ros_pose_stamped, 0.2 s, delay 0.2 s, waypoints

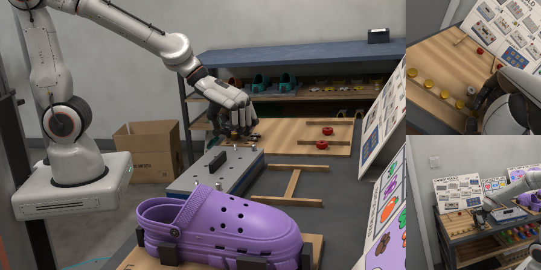R 526 -24 813, 0 1 -100, 94 -34 0, 3, tips 24 48 155, 26 84 157, 9 61 106, -14 57 94, -30 55 85. Base. Camera 481 -1199 1224, -3 95 -31, 99 0 -11
pose: {position: {x: 0.5260, y: -0.0237, z: 0.8134}, orientation: {x: -0.819, y: -0.574, z: -0.002, w: 0.003}}
gripper: {position: 0.0035}
thumb: {thumb_x: 0.0245, thumb_y: 0.0478, thumb_z: 0.1546}
index: {index_x: 0.0256, index_y: 0.0837, index_z: 0.1569}
middle: {middle_x: 0.0090, middle_y: 0.0614, middle_z: 0.1055}
ring: {ring_x: -0.0143, ring_y: 0.0572, ring_z: 0.0941}
little: {little_x: -0.0304, little_y: 0.0554, little_z: 0.0848}
base: {forward: 0.0000, left: 0.0000, turn_left: 0.000}

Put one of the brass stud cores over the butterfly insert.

pose: {position: {x: 0.5260, y: -0.0237, z: 0.8174}, orientation: {x: -0.819, y: -0.574, z: -0.005, w: 0.003}}
gripper: {position: 0.0000}
thumb: {thumb_x: 0.0266, thumb_y: 0.0640, thumb_z: 0.1462}
index: {index_x: 0.0288, index_y: 0.0658, index_z: 0.1476}
middle: {middle_x: 0.0091, middle_y: 0.0615, middle_z: 0.0974}
ring: {ring_x: -0.0142, ring_y: 0.0571, ring_z: 0.0874}
little: {little_x: -0.0292, little_y: 0.0566, little_z: 0.0782}
base: {forward: 0.0000, left: -0.0002, turn_left: 0.000}
